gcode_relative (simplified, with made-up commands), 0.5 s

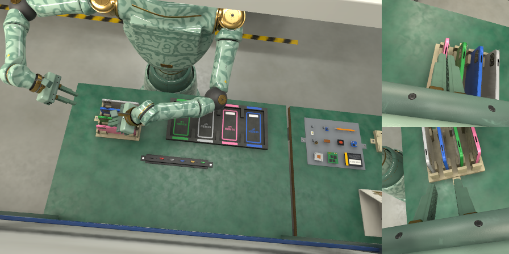R 439 -330 147, -3 71 -71, 100 4 0, 28. L 518 -163 136, 3 -73 -68, -100 -4 0, 1. Base. Camera 862 115 1131, -35 3 -94, -12 99 8

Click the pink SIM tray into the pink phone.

T2 G91 G1 X-1.1 Y-38.2 Z-5.9 A0.0 B0.1 C-0.6 S0.3
